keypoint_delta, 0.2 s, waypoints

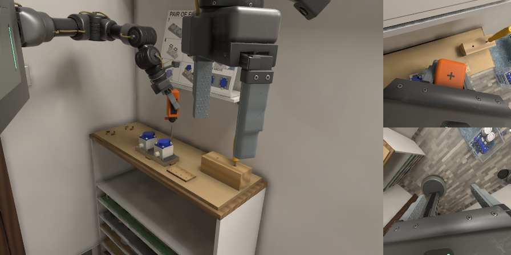R 37 105 292, 0 100 0, 32 0 -95, 110. L -53 300 1053, 49 86 14, 27 0 -96, 42. Base. Camera 570, 2 35 94, 100 -5 0

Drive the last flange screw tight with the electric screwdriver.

R496499500501499500501499500 L497498501498500509503500489
